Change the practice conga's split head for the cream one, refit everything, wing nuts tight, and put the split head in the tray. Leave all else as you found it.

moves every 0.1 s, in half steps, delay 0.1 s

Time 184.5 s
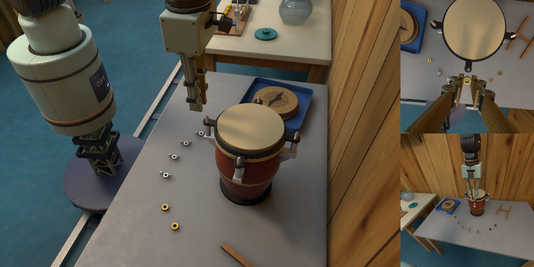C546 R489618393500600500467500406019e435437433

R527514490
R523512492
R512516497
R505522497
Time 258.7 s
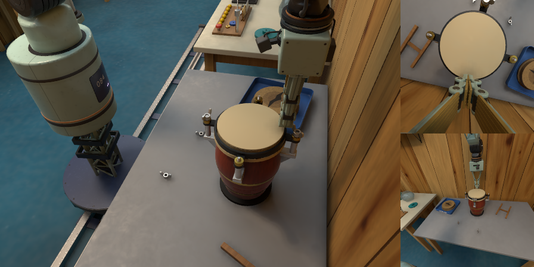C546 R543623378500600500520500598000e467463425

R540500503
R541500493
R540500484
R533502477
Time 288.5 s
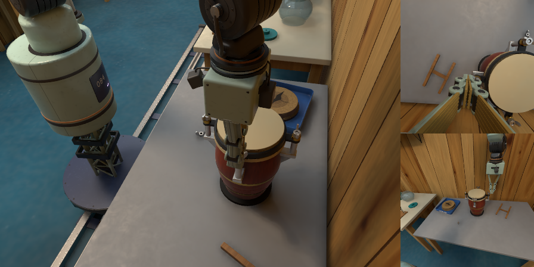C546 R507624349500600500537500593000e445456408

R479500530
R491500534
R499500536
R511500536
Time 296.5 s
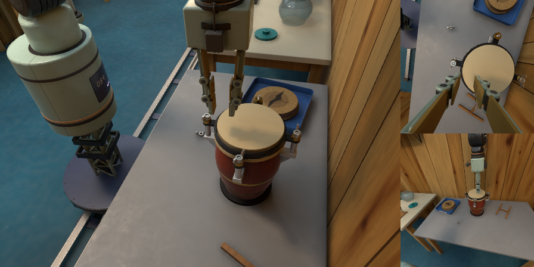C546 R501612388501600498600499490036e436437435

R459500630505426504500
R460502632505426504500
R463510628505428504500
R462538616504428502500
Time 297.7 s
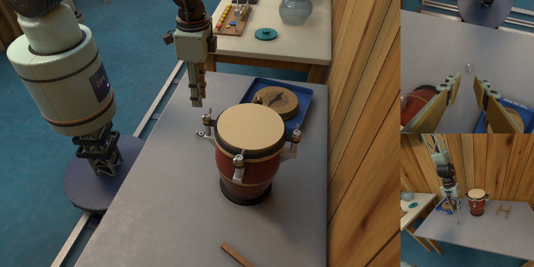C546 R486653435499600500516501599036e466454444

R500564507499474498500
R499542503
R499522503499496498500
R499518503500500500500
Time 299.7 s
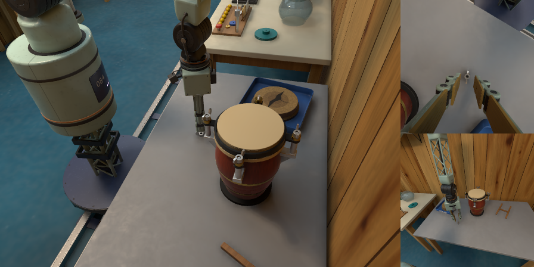C546 R486685437499600500494500600036e488480437

R498536501
R500516500
hold
R498500501
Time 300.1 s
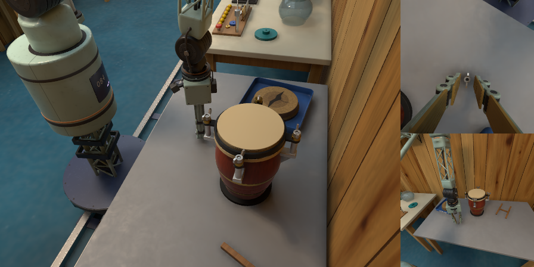C546 R486688437500600500494500600036e491485435

R498500501500500500464
hold
hold
hold
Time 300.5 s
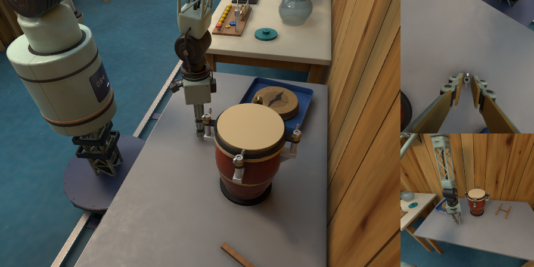C546 R485688437500600500494500600009e491485435

hold
hold
hold
hold
R502464499500486500500
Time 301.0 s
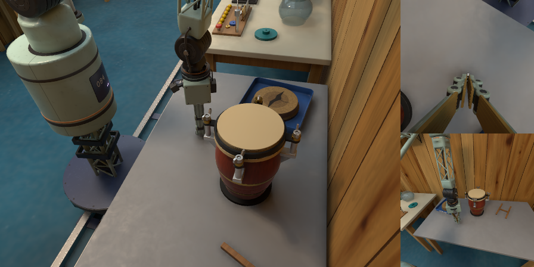C546 R485688437500600500494500600003e491485435

R502430499500474500500
R502414499500470500500
R505428497500474500500
R507434496501474502500
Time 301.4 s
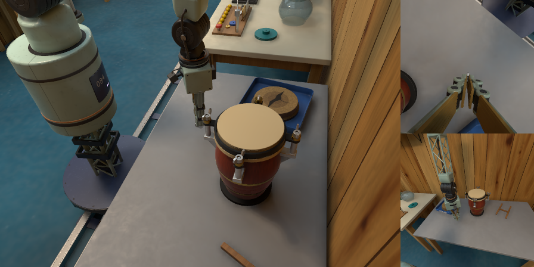C546 R486673437500600500476500597003e481471439

R507434496500474500500
R507438496500474500500
R507442496498474501500
R508444495501472502500
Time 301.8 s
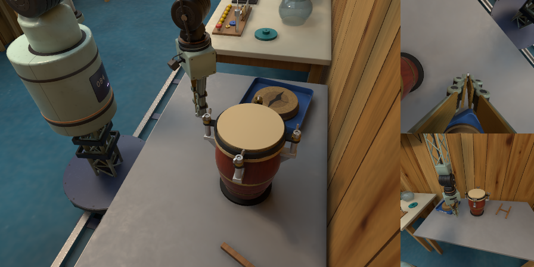C546 R487660436501600499458501591003e471459443

R508442495501468502500
R510426494500452500500
R511408495500434500500
R512398493500424500500
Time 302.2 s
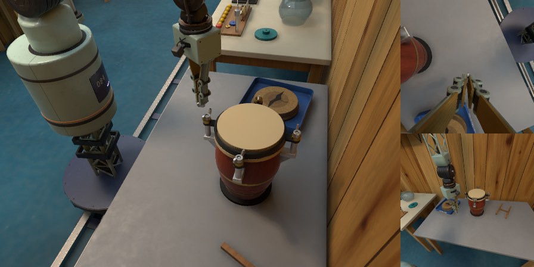C546 R489645435501600500430501571003e458447447

R515396490501418502500
R520396487499418503500
R530398483498418501500
R545408474500418500500
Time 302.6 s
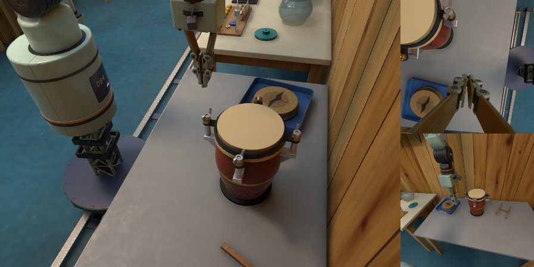C546 R494620432501600499401501512003e441434454

R561424461501418502500
R576450452501418502500
R587474447500418500500
R591490442499420498500
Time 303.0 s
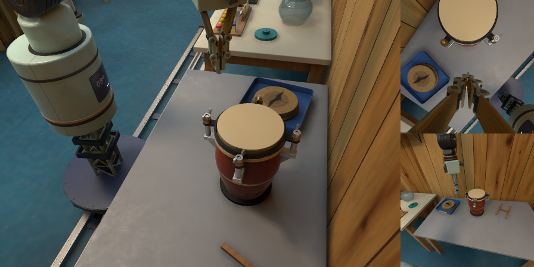C546 R508610424499600501408499461003e440434452

R590502443498424497500
R574512453498432497500
R549528469497444495500
R527534483497460495500
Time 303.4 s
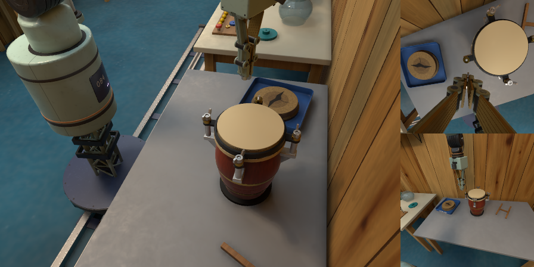C546 R523613414499600501440500420003e450441446

R510524494
hold
hold
R500500500500500500500
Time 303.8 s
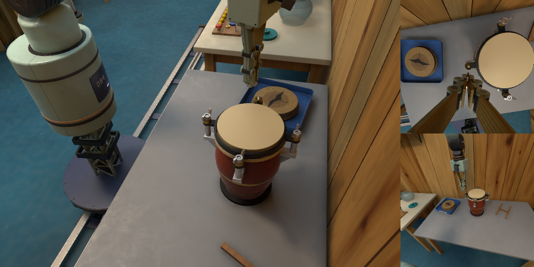C546 R524615414501600500443500418003e452443446

R507504496
R521508484
R531512478
R531512478
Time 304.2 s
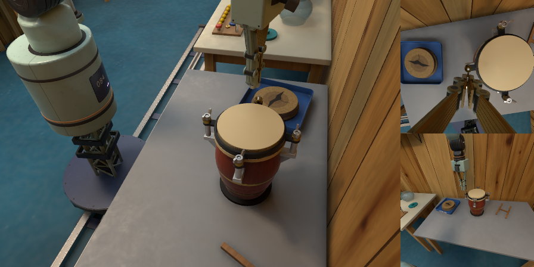C546 R528617411500600500444500417003e455445444

R521514484
R509520492
R503524498
R500526500
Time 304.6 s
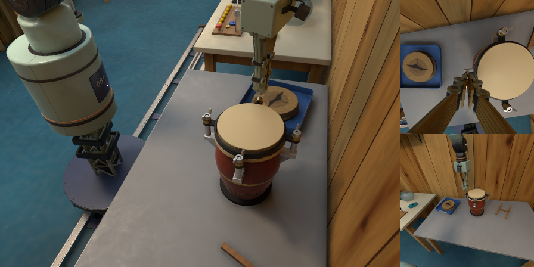C546 R530621409500600500444500417003e458448442

R498520501
hold
R500504500
hold
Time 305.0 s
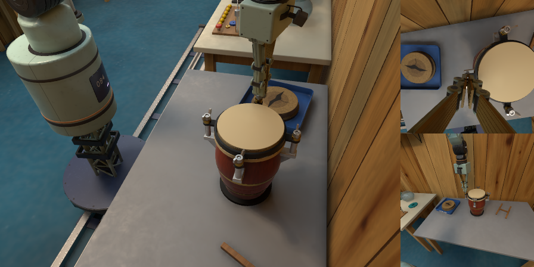C546 R530623409500600500444500417003e459449441

hold
R500504500500534500500
R500504500500570500500
R500504500500586500500
R500504500500586500500
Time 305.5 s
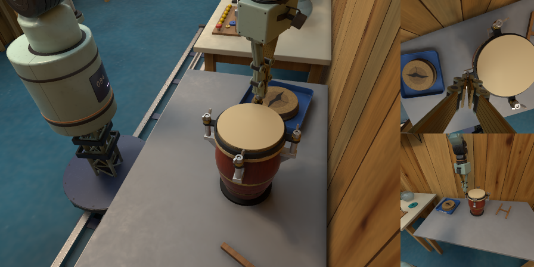C546 R530623409500600500417500445003e459449441

R500504500500588500500
R500504500500588500500
R500504500500588500500
R500504500500588500500
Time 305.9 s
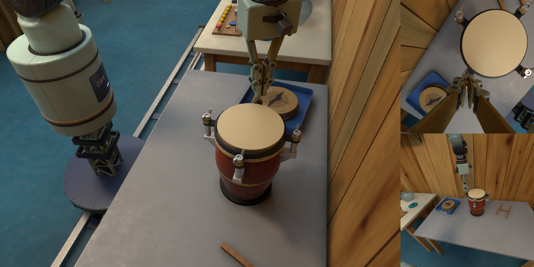C546 R530623409500600500400500496003e459449441

R500504500500586500500
R500504500500586500500
R500502500500588500500
R500502500500588500500
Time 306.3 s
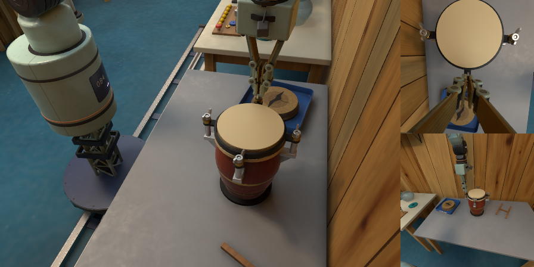C546 R530623409500600500417500555003e459449441

R500502500500588500500
R500502500500586500500
R500502500500586500500
R500502500500586500500
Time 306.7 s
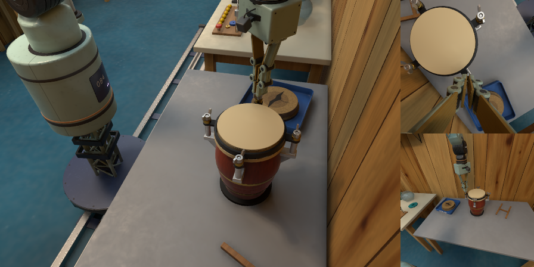C546 R530623409500600500464500593003e459449441

R500502500500578500510
R500502500500546500505
hold
R500500500500502500500
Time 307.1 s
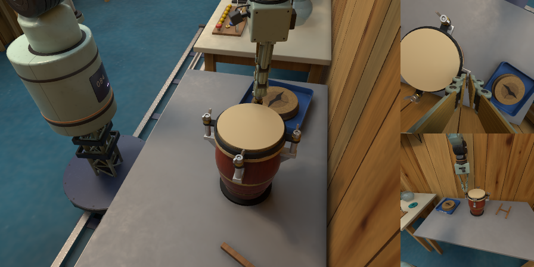C546 R530623409500600500507500600011e460450441

R506498498
R527498497
R546498497
R557500497
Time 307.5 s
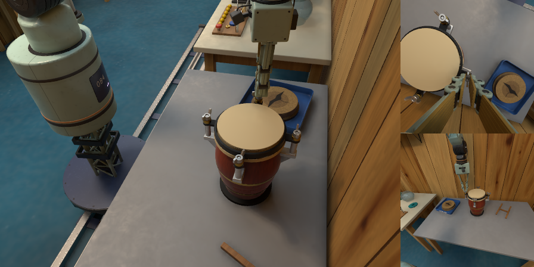C546 R534623409500600500508500600011e462451441

R546500490
R520500468
R484500456
R444500467
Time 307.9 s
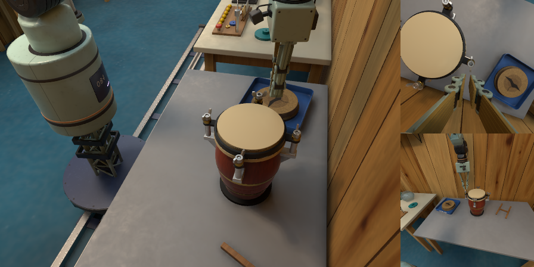C546 R540623404499600500507500600011e464455438

R421500491499500498489
R429498507
R452500514
R465500520
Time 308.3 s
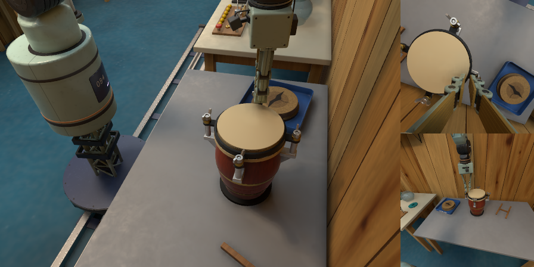C546 R527623403501600500507500600003e457449438

R472498527
R483500532
R493502533
R501500535
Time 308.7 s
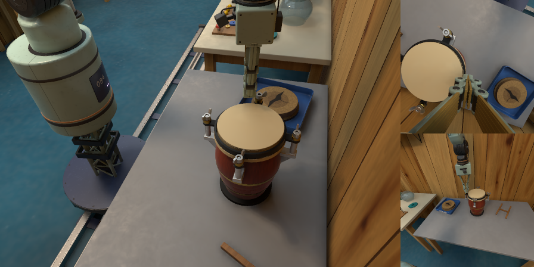C546 R522623408500600499508501600000e455446441

R513500535
R524500530
R531500523
R537500514
